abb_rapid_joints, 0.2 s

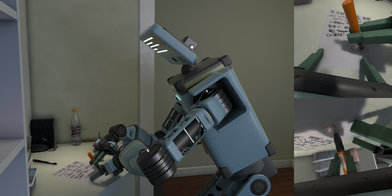R joints 52 6 -33 98 40 -58 -23, 558 52 58, 45 74 -50, -85 53 1, 14. L joints 84 41 -90 116 7 -53 -110, 525 83 16, 70 -37 -61, -47 -88 0, 96. Torso joints 379. Base. Camera 326 1211 506, -1 -99 -13, -100 1 0
T_ROB_R: MoveAbsJ [52.3,5.5,-32.7,97.7,40.5,-58.0,-23.1], vmax, fine, tool0;
T_ROB_R: g_MoveTo 14.0;
T_ROB_L: MoveAbsJ [84.3,41.3,-90.4,116.2,6.9,-53.0,-109.6], vmax, fine, tool0;
T_ROB_L: g_MoveTo 95.9;
Set_torso [379.0];
Set_base [0.0,0.0,0.0];

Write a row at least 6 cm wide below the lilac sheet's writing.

T_ROB_R: MoveAbsJ [51.9,6.3,-32.4,98.5,41.0,-58.1,-23.2], vmax, fine, tool0;
T_ROB_R: g_MoveTo 0.3;
T_ROB_L: MoveAbsJ [84.3,41.1,-90.7,115.5,7.7,-52.9,-109.8], vmax, fine, tool0;
Set_base [0.0,-0.1,0.0];
